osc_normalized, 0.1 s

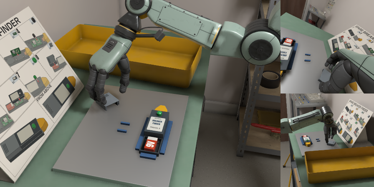R 662 -189 62, 0 1 -100, 86 51 1, 58, tips 19 18 149, 31 95 150, 8 95 149, -14 48 79. Camera 722 608 600, -15 -81 -56, -98 18 0

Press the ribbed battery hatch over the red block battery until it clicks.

[0.026, -0.022, -0.013, -0.003, 0.006, -0.010, -0.05, 0.000, 0.000, 0.000, 0.000, 0.000, 0.000, 0.000, 0.000, 0.000, 0.000, 0.000, 0.000]
